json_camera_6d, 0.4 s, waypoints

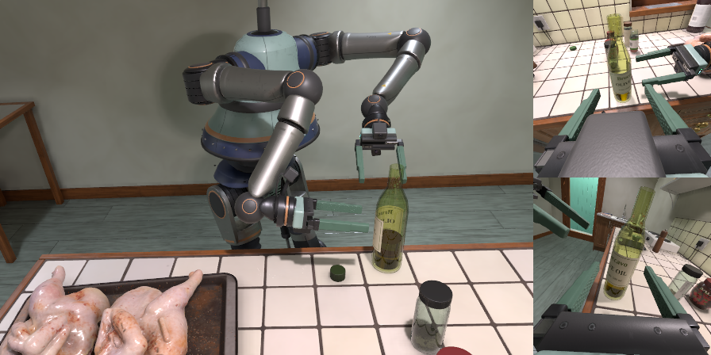R 193 84 857, 99 9 -4, -7 33 -94, 80. L 262 -1 929, -8 79 -61, -99 -1 12, 80. Camera 1539, -6 -87 -49
{"right": {"position": [0.193, 0.084, 0.857], "rotation": [0.076, -0.940, -0.334, -0.065, 0.329, -0.942], "gripper": 0.080}, "left": {"position": [0.262, -0.001, 0.929], "rotation": [-0.085, -0.612, -0.787, -0.993, -0.010, 0.115], "gripper": 0.080}}

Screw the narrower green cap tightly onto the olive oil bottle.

{"right": {"position": [0.180, 0.094, 0.856], "rotation": [-0.054, -0.998, -0.026, 0.219, 0.014, -0.976], "gripper": 0.080}, "left": {"position": [0.261, 0.000, 0.928], "rotation": [-0.086, -0.612, -0.786, -0.993, -0.010, 0.116], "gripper": 0.080}}
